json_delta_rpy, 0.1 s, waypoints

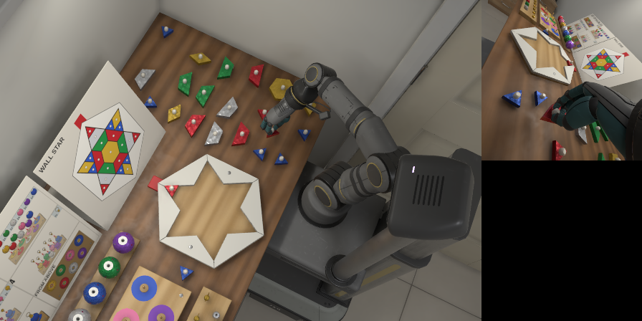R 280 -81 76, 0 0 -100, 63 78 0, 3, tips 13 32 104, 20 50 105, 5 44 104. Base. Camera 221 591 1461, 6 -37 -93, -90 -43 11

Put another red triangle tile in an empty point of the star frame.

{"arm": {"position": {"x": 0.1, "y": 58.0, "z": 5.2}, "rotation": {"roll": 0.9, "pitch": 0.4, "yaw": 16.2}, "grip": 0.00, "thumb": {"thumb_x": 0.0, "thumb_y": 7.5, "thumb_z": -2.0}, "index": {"index_x": -0.7, "index_y": -5.0, "index_z": -1.6}, "middle": {"middle_x": 0.1, "middle_y": -0.3, "middle_z": -0.2}}}
